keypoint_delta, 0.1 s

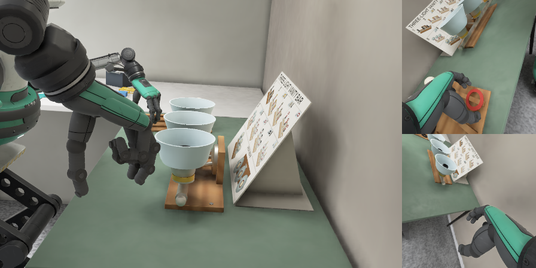R -101 225 506, 1 100 -1, 75 0 66, 62, tips 14 8 124, 23 85 125, 6 85 126, -10 40 66, -22 39 60. L -172 417 1468, -1 100 0, -79 -1 62, 68, tips 16 -5 124, 24 -88 125, 6 -89 125, -10 -40 66, -22 -39 60. Base. Camera 457, 2 30 95, 100 -6 0

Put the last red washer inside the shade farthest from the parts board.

R500500500497500497503500503t500500500i500500500m500500500r500500499l501500500 L499517501507500495494500505t499495500i500505500m500505500r500500500l500500500 B500500500
